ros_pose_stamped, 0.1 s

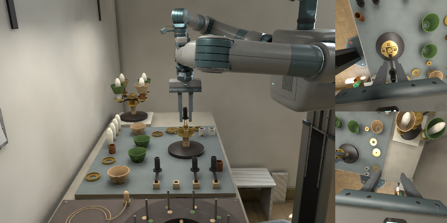R 461 -371 293, 0 1 -100, -11 -99 -1, 70. L 507 -79 146, 0 0 -100, 98 -21 0, 26. Base. Camera 760 1056 564, -15 -94 -31, -99 17 -3
right_pose: {position: {x: 0.4610, y: -0.3713, z: 0.2927}, orientation: {x: -0.998, y: 0.057, z: 0.001, w: 0.003}}
right_gripper: {position: 0.0704}
left_pose: {position: {x: 0.5073, y: -0.0789, z: 0.1458}, orientation: {x: -0.777, y: -0.630, z: 0.000, w: 0.001}}
left_gripper: {position: 0.0260}
base: {forward: 0.0000, left: 0.0000, turn_left: 0.000}

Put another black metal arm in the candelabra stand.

right_pose: {position: {x: 0.4607, y: -0.3713, z: 0.2928}, orientation: {x: -0.998, y: 0.057, z: 0.000, w: 0.002}}
left_pose: {position: {x: 0.5114, y: -0.0463, z: 0.1869}, orientation: {x: -0.777, y: -0.630, z: -0.004, w: 0.004}}
left_gripper: {position: 0.0400}
